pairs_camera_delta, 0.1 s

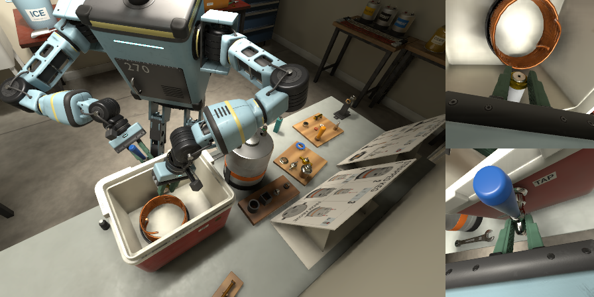R -267 38 769, 55 78 28, -79 60 -12, 20. L -177 129 687, -40 67 63, -77 13 -63, 28. Base. Camera 1542, 6 -65 -76

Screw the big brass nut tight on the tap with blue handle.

R: position x=+1 y=+2 z=+2 rotation rx=+4.2 ry=+4.4 rz=-3.5 grip=-20 | L: position x=+0 y=-1 z=+1 rotation rx=-3.1 ry=-4.2 rz=+4.0 grip=+17 | base forward=+0 left=+0 turn_left=+0.0
